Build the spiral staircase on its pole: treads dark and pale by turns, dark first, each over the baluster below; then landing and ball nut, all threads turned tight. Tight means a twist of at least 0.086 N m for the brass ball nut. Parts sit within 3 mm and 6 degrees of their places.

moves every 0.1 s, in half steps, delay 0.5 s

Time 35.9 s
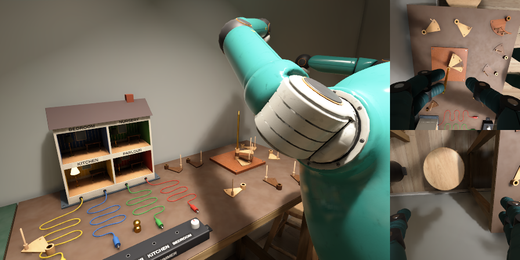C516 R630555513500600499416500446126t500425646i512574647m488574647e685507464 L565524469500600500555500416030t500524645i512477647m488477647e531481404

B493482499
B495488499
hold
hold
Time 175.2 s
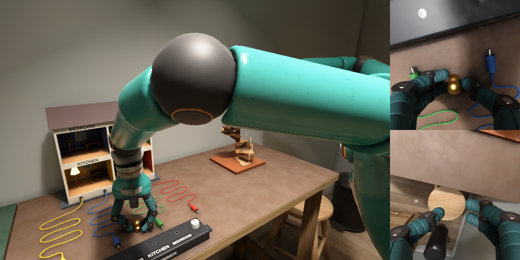C516 R604560486500600500424500565030t500476645i512523646m488523646e679503489 L462594365500600501404500471017t500517645i512483647m488482646e502502310

L500502500t500492497i500505498m500502498
Li500506498m500502498
Lm500504498
hold
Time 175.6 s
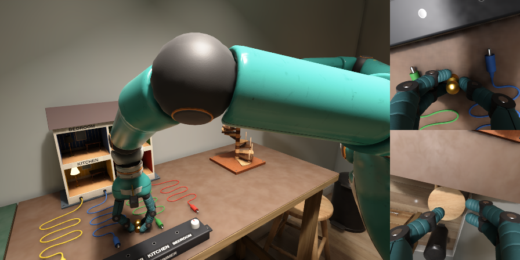C516 R604560486500600500424500565030t500476645i512523646m488523646e679503489 L462594365499600502404500471010t500514646i512487647m488485647e502502310

Li500506498m500505499
hold
L500496500
L501476502t500493497
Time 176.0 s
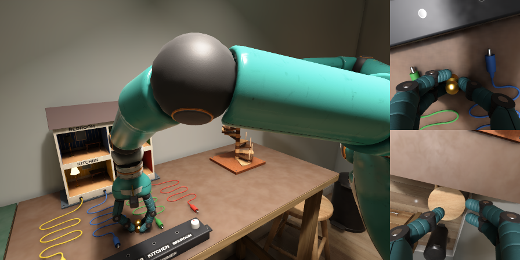C516 R604560486500600500424500565030t500476645i512523646m488523646e679503489 L462594365499600501404500471009t500512645i512487647m488486646e502502310

L506452508500498500500i500506498m500505498
L527438533500494500500
L550434561500490500500
L564434578500486500500e505462533
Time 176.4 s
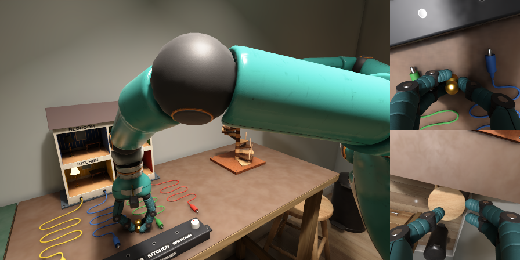C516 R604560486500600500424500565030t500476645i512523646m488523646e679503489 L462594365500600501404500471008t500512645i512488646m488486646e502502310

L567438581500484500500i500507498e505462539
L567438581500482500500
L569440582500478500500t500492497m500505498
L569440584501478498500
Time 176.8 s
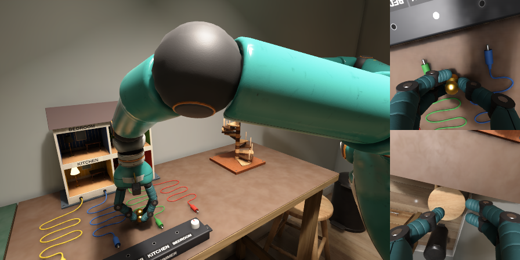C516 R604560486500600500424500565030t500476645i512523646m488523646e679503489 L465585368500600502405500469008t500512645i512488646m488487646e503499309

L567438583501478498500m500506498
L567438581500476500500e516464565
L569438582500474500500e523460570
L569440582500474500500e527462571
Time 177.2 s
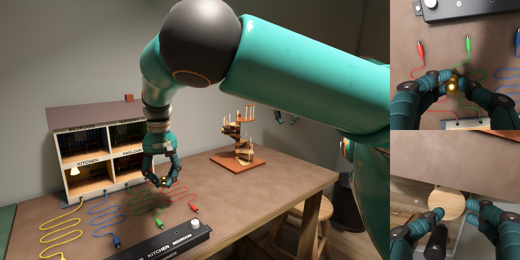C516 R604560486500600500424500565030t500476645i512523646m488523646e679503489 L479571385499600502409500458007t500512645i512488647m488487646e504492317

L569440584502474501500e530466572
L567438583502476499500e536466574
L567438581501476498500
L569438584502476501500
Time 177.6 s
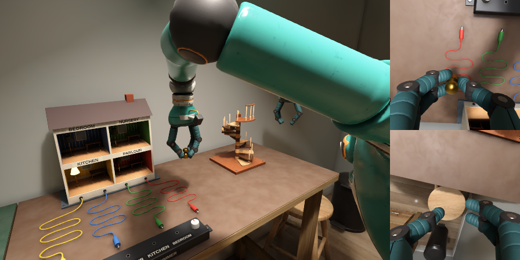C516 R604560486500600500424500565030t500476645i512523646m488523646e679503489 L494558403499600502418500443007t500512645i512488647m488487646e506484330

L569440584502476501500
L569442584500478500500
L571450584500480500500
L574480587502482501500
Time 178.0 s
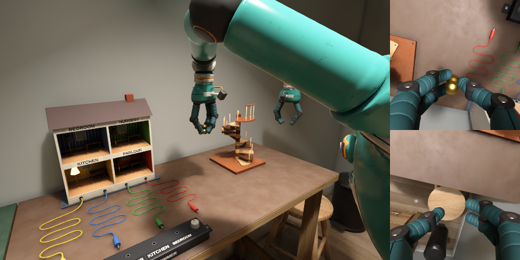C516 R604560486500600500424500565030t500476645i512523646m488523646e679503489 L509544421499600502430501428007t500512645i512488647m488487646e513477346

L571508589502484501500
L560530577500488500500
L550540561502492501500
L533534541502496501500
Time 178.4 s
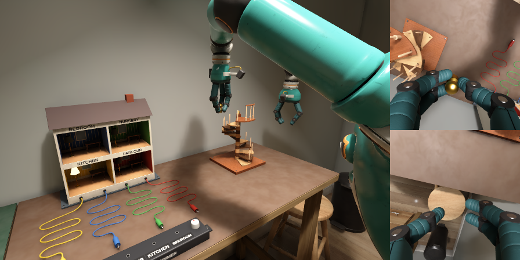C516 R604560486500600500424500565030t500476645i512523646m488523646e679503489 L525531439499600502444501417007t500512645i512488647m488487646e524472363

L522522525
L511510512
hold
hold
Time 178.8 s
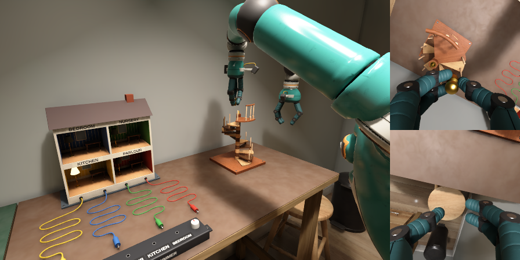C516 R604560486500600500424500565030t500476645i512523646m488523646e679503489 L540531458499600502455501411007t500512645i512488647m488487646e538476382

L498500499
hold
hold
hold
